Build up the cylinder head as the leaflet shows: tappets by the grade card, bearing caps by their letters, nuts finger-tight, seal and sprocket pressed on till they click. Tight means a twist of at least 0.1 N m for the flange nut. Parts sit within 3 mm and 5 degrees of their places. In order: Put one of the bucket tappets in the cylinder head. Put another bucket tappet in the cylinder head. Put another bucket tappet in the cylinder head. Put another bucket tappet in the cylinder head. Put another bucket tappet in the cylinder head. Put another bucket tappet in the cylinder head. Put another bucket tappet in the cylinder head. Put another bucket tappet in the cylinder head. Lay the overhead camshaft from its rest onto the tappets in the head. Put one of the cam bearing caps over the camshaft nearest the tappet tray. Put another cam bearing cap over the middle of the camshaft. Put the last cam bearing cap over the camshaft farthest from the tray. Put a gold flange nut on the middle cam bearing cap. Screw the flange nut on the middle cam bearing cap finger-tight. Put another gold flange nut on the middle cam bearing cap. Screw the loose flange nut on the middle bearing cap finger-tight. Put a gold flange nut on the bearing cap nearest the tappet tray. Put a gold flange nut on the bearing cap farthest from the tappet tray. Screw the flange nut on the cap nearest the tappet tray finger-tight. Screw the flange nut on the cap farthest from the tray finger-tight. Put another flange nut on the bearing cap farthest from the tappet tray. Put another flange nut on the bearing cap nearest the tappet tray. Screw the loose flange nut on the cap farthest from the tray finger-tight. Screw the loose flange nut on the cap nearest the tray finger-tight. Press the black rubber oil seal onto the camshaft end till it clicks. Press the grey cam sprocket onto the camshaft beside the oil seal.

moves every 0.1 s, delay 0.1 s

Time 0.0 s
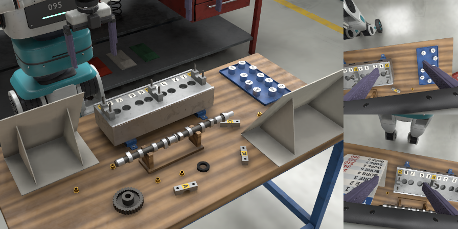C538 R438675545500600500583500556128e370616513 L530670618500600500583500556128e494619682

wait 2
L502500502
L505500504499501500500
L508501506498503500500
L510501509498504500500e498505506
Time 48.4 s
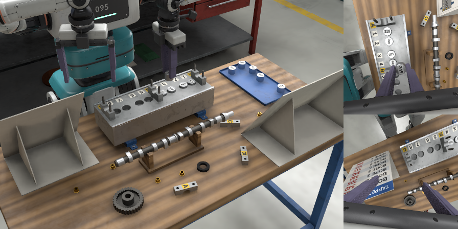C538 R439676515500600500600500505128e366620501 L495696555501600500555500416030e549634609

L458531496
R500500500 L475538497
L490537498
L498528500
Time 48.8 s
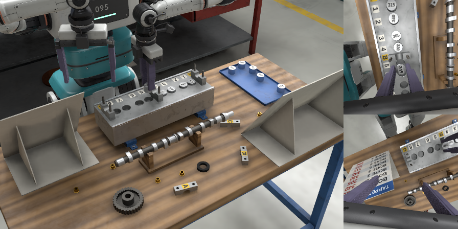C538 R439676515500600500600500505128e366620501 L479709554500600501555500416030e542637594

L500517500
hold
hold
L500500500
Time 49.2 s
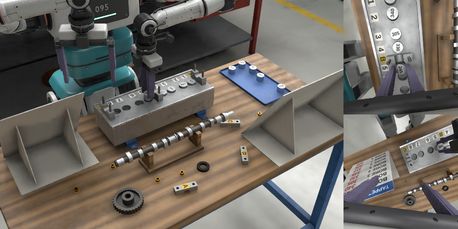C538 R439676515500600500600500505128e366620501 L479716554500600500555500416030e543642593

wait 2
L500501500
L501503500
L501504500
L500505500
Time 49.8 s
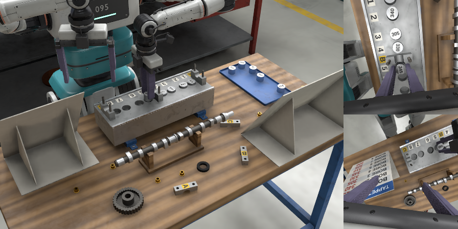C538 R439676515500600500600500505128e366620501 L479717554500600500555500416030e543642593

L500505500
L500505500
L500504500
L500504500
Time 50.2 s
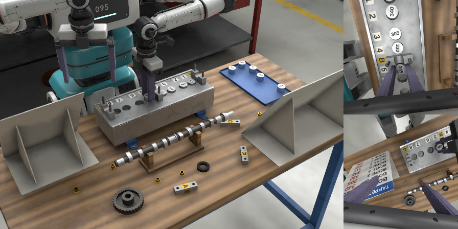C538 R439676515500600500600500505128e366620501 L479719554500600500555500416030e543644593

L500505500e499499499
L500505500500500499510
hold
hold
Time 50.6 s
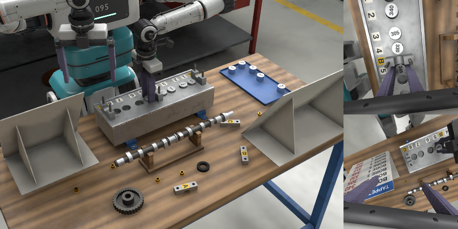C538 R439675515500600500600500505128e366620501 L479721554501600500555500416030e542644593

hold
hold
hold
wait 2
L500492500
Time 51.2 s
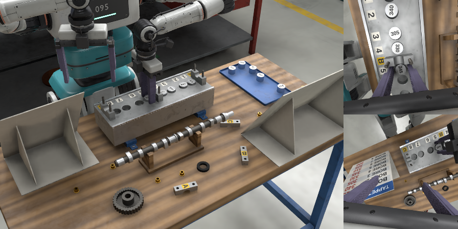C538 R439676515500600500600500505128e366620501 L479721554501600500555500416040e542644592

L500482500
L500466500
L502453501
L513447504
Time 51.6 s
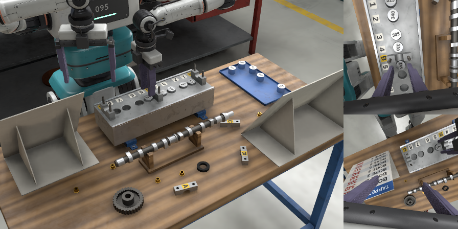C538 R439676515500600500600500505128e366620501 L479710554501600500555500416040e542640593

L525451509e512479529
L541470515e520492542
L553491519e524506551
L559505521e522514554
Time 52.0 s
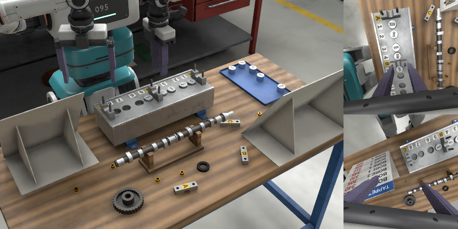C538 R438676515500600500600500505128e366620501 L493693558500600500555499416040e547632605

L560510521e518517556
L559512521e512516554
L559512521
L560512521
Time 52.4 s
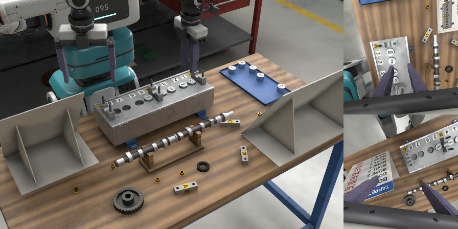C538 R439676515500600500600500505128e366620501 L518697567500600500554500416040e555639630

L560512521
L560512520
L560512520500500499500
L560512521
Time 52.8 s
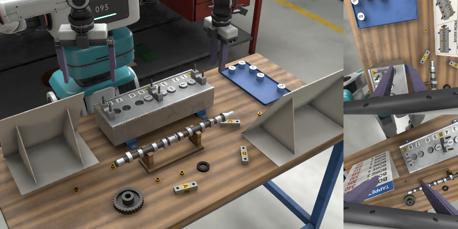C538 R439675515500600500600500505128e366620501 L544702577500600500554500416040e555645648

L560511521
L560511520
L560511520e497500508
L560512520
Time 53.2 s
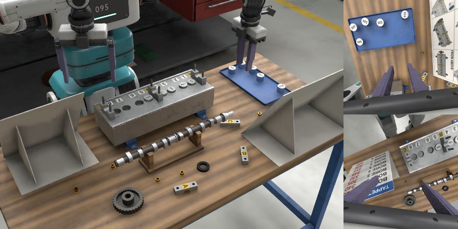C538 R439675515500600500600500505128e366620501 L570707586499600500554500416040e553649658

L560512520
L560513520
L558515519
L551527516
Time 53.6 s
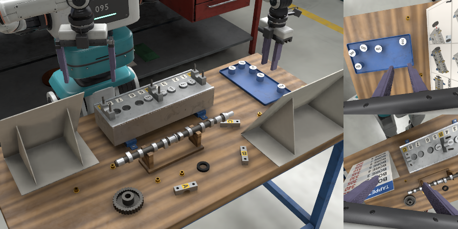C538 R439676515500600500600500505128e366620501 L596712595499600500554500416040e553649658

L541538512
L525542507
L511539502
L504529499e501503496
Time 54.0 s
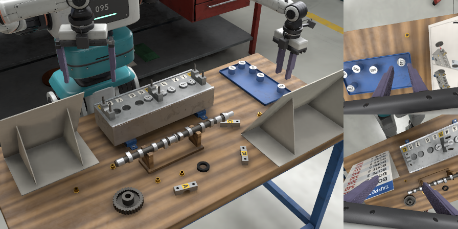C538 R439676515500600500600500505128e366620501 L610728600499600500554501416040e555653651

L501518499e500501498
L501508499
L500503499
L500500499
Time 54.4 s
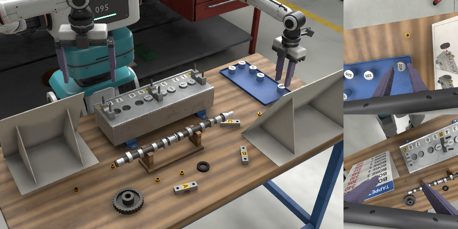C538 R439676515500600500600500505128e366620501 L611735600500600500554500416040e555654649

hold
L500501500
L500506500
L500512500
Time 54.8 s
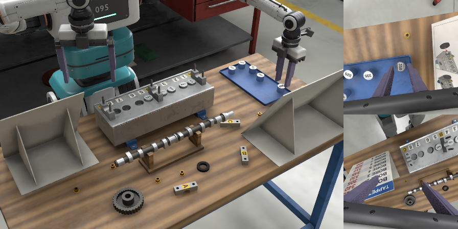C538 R439675515500600500600500505128e366620501 L611735600501600500555500416040e555654649

L500513500
L500511500500500500460
L500506500
hold
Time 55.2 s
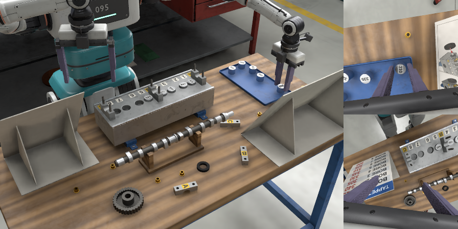C538 R439675515500600500600500505128e366620501 L611740600500600500555500416040e555656648

L500500500
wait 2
L499499500
L498492499
L496484496
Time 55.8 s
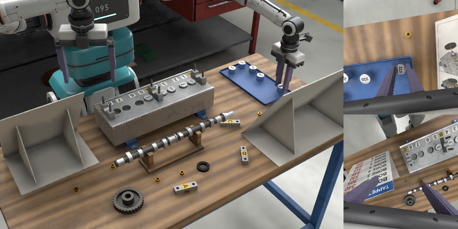C538 R439676515500600500600500505128e366620501 L610740600500600500554500416029e555656649

L485478484
L473475472
L465474463
L462475460500500501500
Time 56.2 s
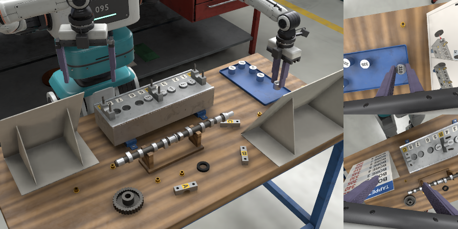C538 R439676515500600500600500505128e366620501 L602730591501600500555499416029e555653650

L460475459e502491484
L459475458e502490480
L459475458e502490476
L460476459
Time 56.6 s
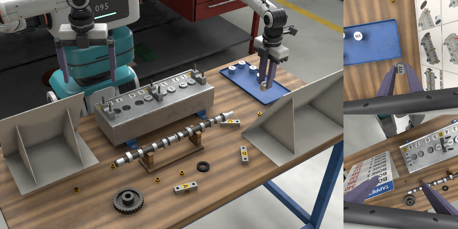C538 R439676515500600500600500505128e366619501 L585719573501600500555500416029e556650644

L460475458
L459475458
L459475458
L460475459e494486463
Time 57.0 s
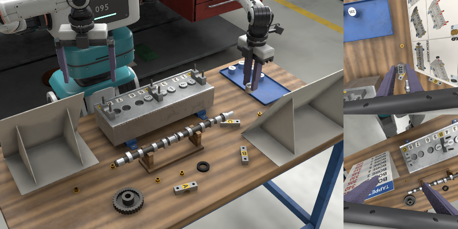C538 R439675515500600500600500505128e366620501 L567708555500600500555500416029e556646631

L457476462e492486464
L453478466e490486465
L447483474
L443487485
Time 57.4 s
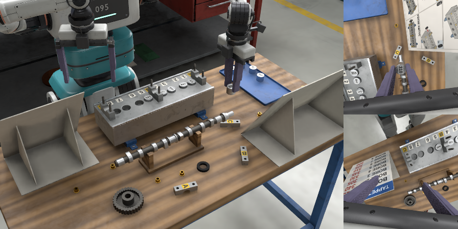C538 R439676515500600500600500505128e366620501 L547698539501600500555500416029e553641615

L439492497
L438496505
L438498510e494493489
L438499512e493492487
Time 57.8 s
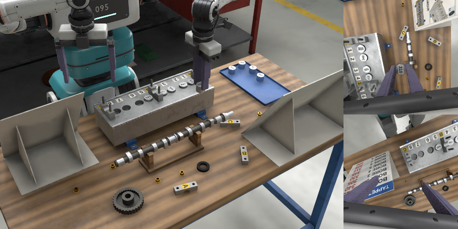C538 R439676515500600500600500505128e366620501 L521696538501600500555499416029e550638608

L438500513e491494483
L438501513e487493478
L438501512e484492475
L439504512e481493472
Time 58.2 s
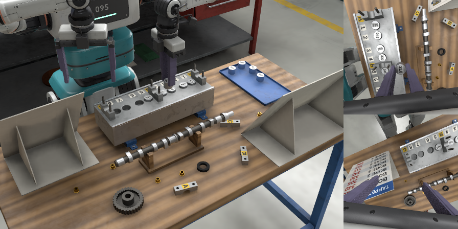C538 R439676515500600500600500505128e366620501 L494696544501600500555499416029e545635600

L446517511
L457531509
L474538506
L489537502
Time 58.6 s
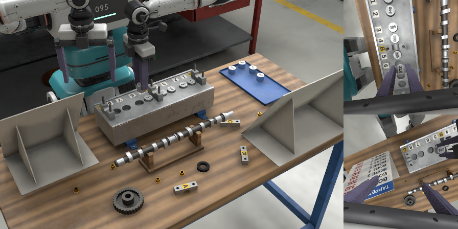C538 R439675515500600500600500505128e366620501 L473705548501600500554500416029e537635588

L497527500
L500517500
L500508500
L500502500
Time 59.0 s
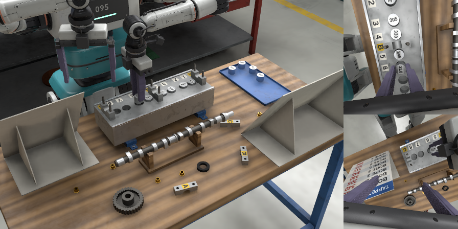C538 R439676515500600500600500505128e366620501 L471716549500600500555500416029e536641585

hold
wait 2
L500501500
L501503500
L501504500
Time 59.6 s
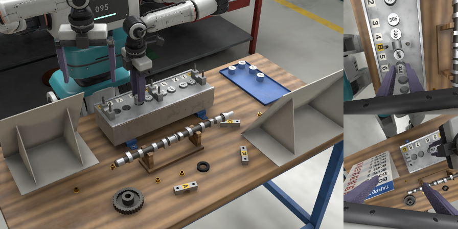C538 R439676515500600500600500505128e366620501 L471716549500600500554500416029e536642585

L500504500
L500505500
L500505500
L500505500
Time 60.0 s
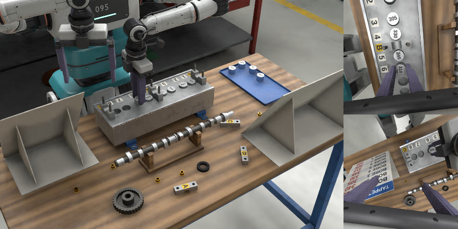C538 R439676515500600500600500505128e366620501 L471718549500600500554500416029e537643585

L500505500
L500505500
L500504500500500500511
L500503500
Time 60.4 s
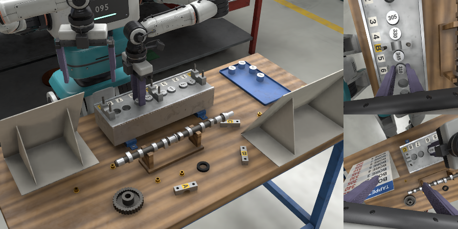C538 R439676515500600500600500505128e366620501 L471720549500600500554500416029e537644585

hold
hold
hold
hold
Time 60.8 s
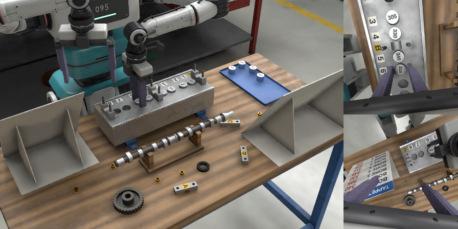C538 R439676515500600500600500505128e366620501 L471721549500600500554500416040e537645585

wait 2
L500491500e500492501
L501479500e499485502
L503463501e501479506
L509451504e506477513
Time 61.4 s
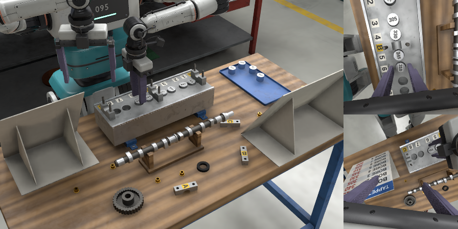C538 R439676515500600500600500505128e366620501 L472715549500600500554500416040e537641585

L525453511e516479527
L542463519e525488541
L554480524e530499552
L560493527e529507559
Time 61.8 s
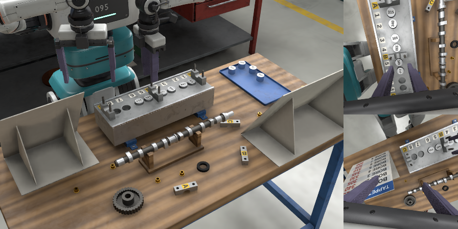C538 R439676515500600500600500505128e366620501 L485696554500600499554499416040e543633597

L562499528e525512562
L562500527e519514562
L562501527e512513560
L562502528e506513558
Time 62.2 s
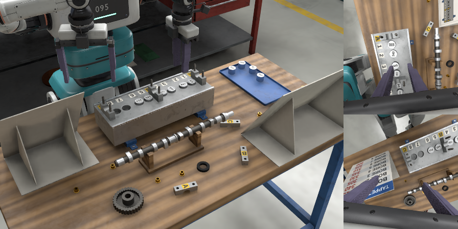C538 R439675515500600500600500505128e366620501 L511695566499600499554500416040e554638624

L561504529e501512555
L560507531
L557512535
L552518539
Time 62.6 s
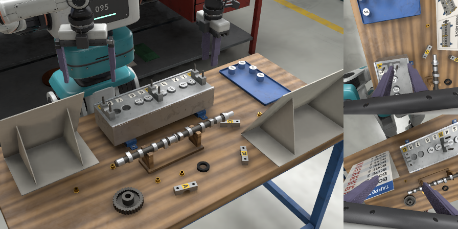C538 R439675515500600500600500505128e366620501 L537697579499600499554500416040e555643648

L547524542
L543529544
L540532546
L537533546
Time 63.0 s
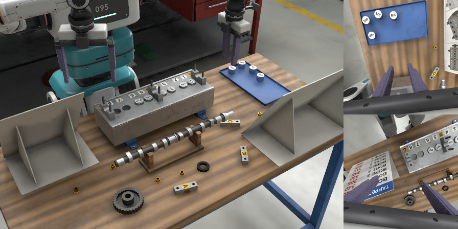C538 R439676515500600500600500505128e366620501 L557708597499600500554500416040e549650669

L537532546
L537532545e480505526
L537532545e483504521
L535531544e486503515
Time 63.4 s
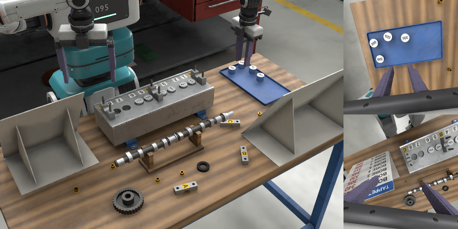C538 R439676515500600500600500505128e366620501 L573722617499600500554500416040e540652683

L531527539e491501510
L525522531e494502506
L518515521e498500503
L511508512
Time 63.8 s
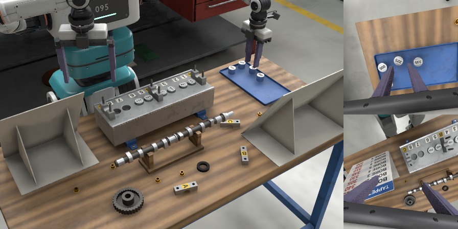C538 R439676515500600500600500505128e366620501 L585733633499600500554500416040e536653688

L504504505
L501501501
hold
hold
L500506500
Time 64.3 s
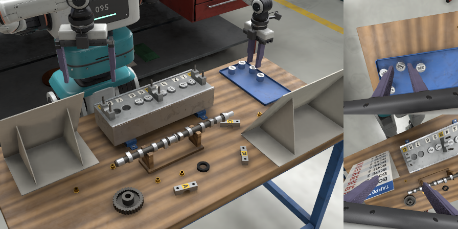C538 R439675515500600500600500505128e366620501 L587735635500600500554500416040e536653689

L500512500
L500513500
L500511500500500500460
L500506500
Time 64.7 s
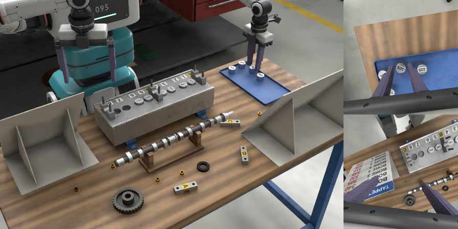C538 R439675515500600500600500505128e366620501 L587739635500600500554500416040e537653688

hold
hold
R499500499 L500499500
R493500496 L499492499
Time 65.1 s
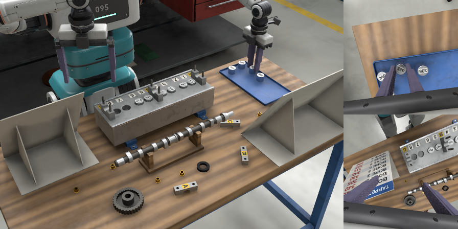C538 R439676515500600500600500505128e366620501 L587740635500600500554500416029e537653687

R486500491 L496484495
R478500486 L487475483
R473500483 L476470471
R477500485 L469468462
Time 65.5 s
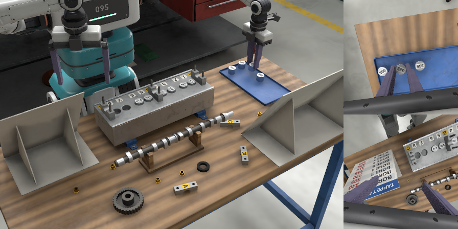C538 R433675512500600500600500505128e360622502 L585734632500600500555500416029e536653688

R485500491 L465469458
R493500496 L464469457
L464469457
L464468457
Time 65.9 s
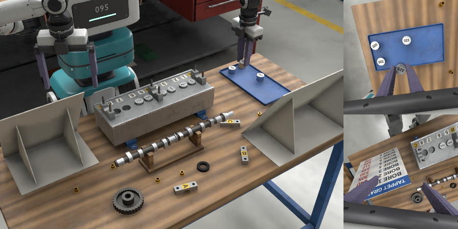C538 R426675507500600500600500505128e353625503 L570720614501600500555500416029e540652684

L464468456
L465469456
L464469457e518488458
L463470458e516483455
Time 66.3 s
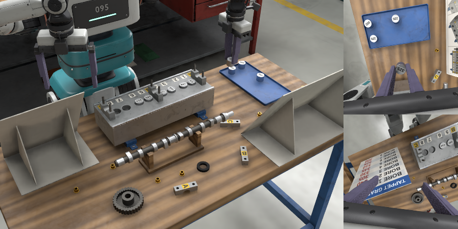C538 R426675507500600500600500505128e353625503 L555706596501600500554500416029e549650669

L461472459
L456477460
L452481462
L448488467
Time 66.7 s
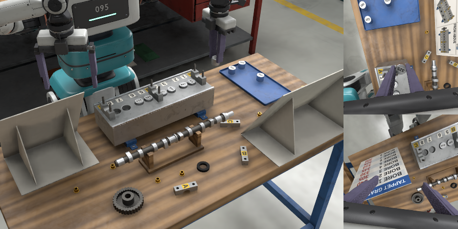C538 R426675507500600500600500505128e353625502 L537694578501600501554500416029e555643648

L444493470e498485451
L442497472e493483449
L441499474e489485448
L441501475e484487446
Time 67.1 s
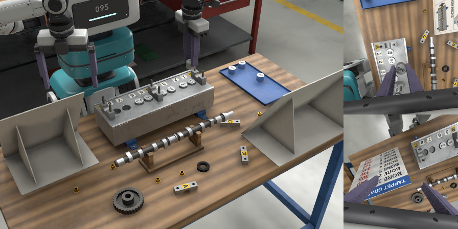C538 R426675507500600500600500505128e353625502 L513690564501600501554500416029e554636625

L441500474e478488445
L441500474e473489446
L441501474e468490448
R500500500 L441504474e464492451
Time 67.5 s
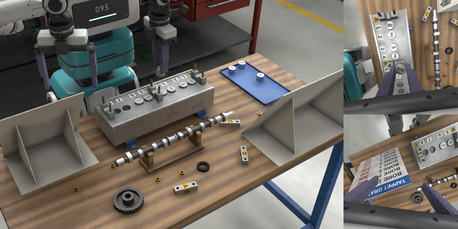C538 R426675507500600500600500505128e353625502 L488691553501600501554500416029e544630601

L444510475e462498455
L456527480e469507465
L469543486
L485546492
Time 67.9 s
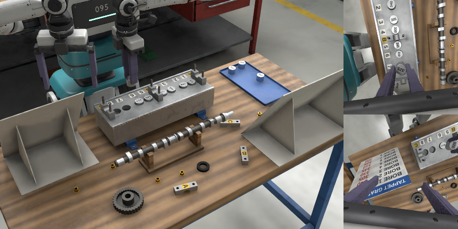C538 R426676507500600500600500505128e353625502 L464696543501600501555500416029e528629581

L496541496
L501530499
L501518500
L501508500
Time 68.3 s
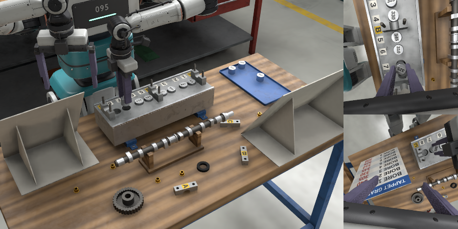C538 R426675507500600500600500505128e353625503 L460714542500600500554500416029e526638576

hold
hold
hold
L500501499
L500502499
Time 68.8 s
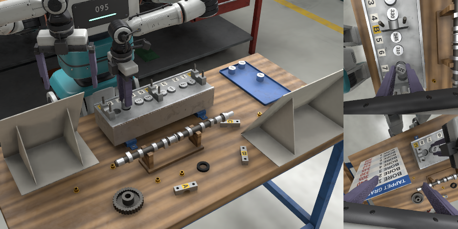C538 R426675507500600500600500505128e353625502 L460716542500600500554500416029e526639576

L500503500
L500504500
L500505500
L500505500
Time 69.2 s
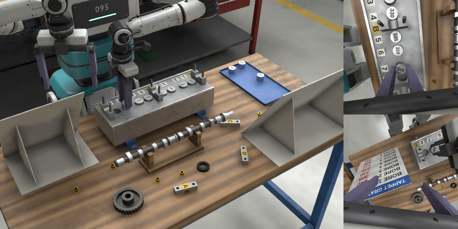C538 R426675507500600500600500505128e353625502 L460717541500600500554500416029e526640576

L500505500
L500505500
L500505500
L500505500
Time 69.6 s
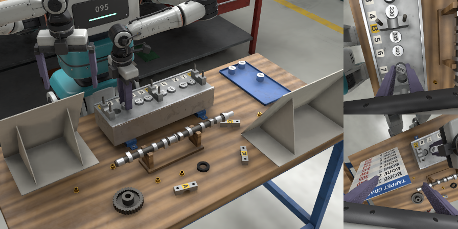C538 R426675507500600500600500505128e353625502 L460719541500600500554500416029e526642576

L500504500500500500511
hold
hold
hold
